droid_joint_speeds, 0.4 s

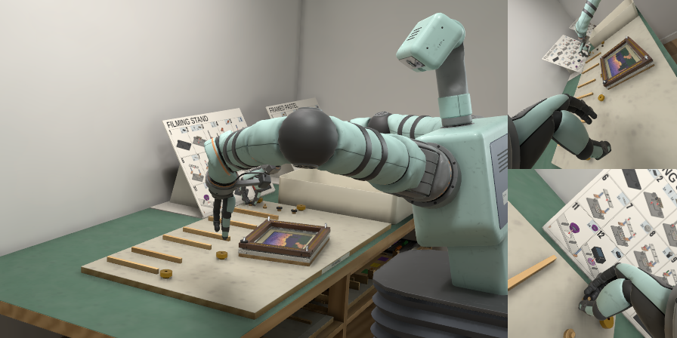R joints 88 52 -86 54 94 -47 42, 733 -297 29, 0 0 -100, 100 0 0, 10, tips 14 27 104, 17 50 105, 3 50 105. L joints 106 104 -101 123 123 -44 -8, 455 291 132, 0 0 -100, -65 76 0, 42, tips 13 -12 104, 18 -66 105, 3 -67 105. Torso joints 176. Base. Camera -304 1499 560, 49 -85 -20, -86 -50 4

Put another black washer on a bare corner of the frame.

[0.02, 0.01, 0.01, 0.01, 0.02, -0.03, 0.00, 1.00, 0.000, 0.000, 0.000, 0.000, 0.000, 0.000, 0.000, 0.000, 0.000, 0.00, 0.00, 0.00, 0.00, 0.00, 0.00, 0.00, 0.48, 0.000, 0.000, 0.000, 0.000, 0.000, 0.000, 0.000, 0.000, 0.000, 0.000, 0.000, 0.000, 0.000]
